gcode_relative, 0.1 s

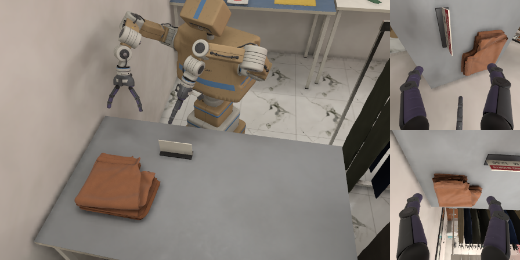R 559 -108 253, 41 19 -89, -42 91 0, 126, tips 0 -75 146, 0 74 147. L 455 95 237, 44 -18 -88, 85 39 34, 126, tips 0 74 146, 0 -74 146. Base. Camera 1151 753 1177, -53 -42 -74, -59 81 -4

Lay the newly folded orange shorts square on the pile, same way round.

M2
